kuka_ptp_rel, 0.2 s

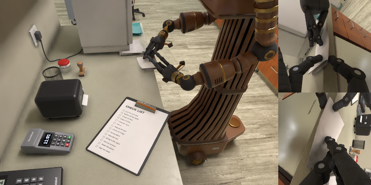R joints -30 -8 109 49 -50 -74, 383 -54 901, 58 61 -54, 40 36 84, 0, tips 0 25 140, 23 9 156, 0 39 158, -23 9 155. L joints -27 2 94 -89 60 93, 347 50 901, 45 -87 -21, -42 0 -91, 10, tips 0 17 144, 23 -97 134, 0 -12 146, -23 -99 132. Torso joints 931. Camera 539 932 1551, -7 -73 -69, -100 10 0

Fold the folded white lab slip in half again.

L: PTP_REL {A1 -0.04, A2 -0.02, A3 -0.21, A4 0.13, A5 0.00, A6 -0.28}
L: GRIP(0.0)
L: SET_thumb({thumb_x 0.0, thumb_y -7.7, thumb_z -2.9})
L: SET_index({index_x 0.0, index_y 6.4, index_z 5.5})
L: SET_middle({middle_x 0.0, middle_y 10.6, middle_z -4.6})
L: SET_ring({ring_x 0.0, ring_y 6.2, ring_z 5.2})
